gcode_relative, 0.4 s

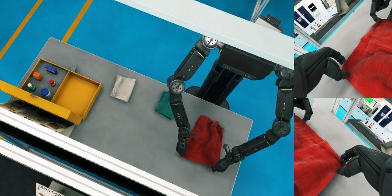R 554 -81 32, -4 13 -99, 97 25 0, 18, tips 13 24 105, 20 55 105, 5 55 105, -8 34 56, -18 33 50. L 555 141 30, -5 -13 -99, -94 33 0, 28, tips 12 -20 104, 20 -58 106, 5 -64 107, -8 -34 55, -18 -33 50. Base. Camera 1040 -245 1894, -36 -10 -93, -41 91 6

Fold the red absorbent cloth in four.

T1 G91 G1 X-40.0 Y-0.8 Z55.2 A-1.2 B0.1 C-1.7 S25.8
T1 M100 (thumb) -0.2 -2.7 0.0
T1 M100 (index) 0.0 2.9 0.0
T1 M100 (middle) 0.0 2.8 0.0
T2 G91 G1 X-42.2 Y5.7 Z56.0 A1.4 B0.1 C3.5 S29.4
T2 M100 (thumb) -0.2 1.9 0.0
T2 M100 (index) 0.0 -1.8 0.0
T2 M100 (middle) 0.0 2.6 -0.7
